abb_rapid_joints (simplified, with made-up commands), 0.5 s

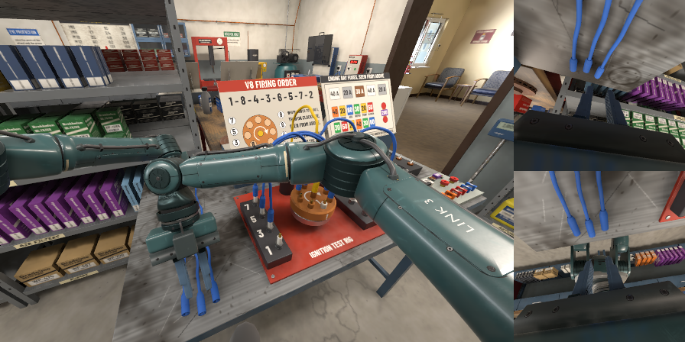R joints 95 -8 -97 80 124 -95 66, 284 96 982, -47 -18 -86, 38 -93 -1, 23. L joints 103 29 -123 72 67 -57 -98, 685 275 965, 58 29 -77, -44 90 1, 23. Torso joints 395. Base. Camera 118 -4 1342, 83 -4 -55, -5 -100 0
T_ROB_R: MoveAbsJ [95.0,-8.4,-96.8,80.4,124.0,-95.5,65.7], v10, fine, tool0;
T_ROB_R: g_MoveTo 23.3;
T_ROB_L: MoveAbsJ [103.2,29.2,-122.7,72.0,67.4,-56.7,-98.2], v10, fine, tool0;
T_ROB_L: g_MoveTo 23.2;
Set_torso [394.7];
Set_base [0.0,0.0,0.0];

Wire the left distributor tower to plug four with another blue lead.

T_ROB_R: MoveAbsJ [89.0,-16.9,-99.6,69.0,121.1,-93.1,64.9], v150, fine, tool0;
T_ROB_L: MoveAbsJ [97.7,29.3,-122.9,64.5,61.5,-45.1,-102.8], v100, fine, tool0;
Set_base [-0.1,0.0,0.0];
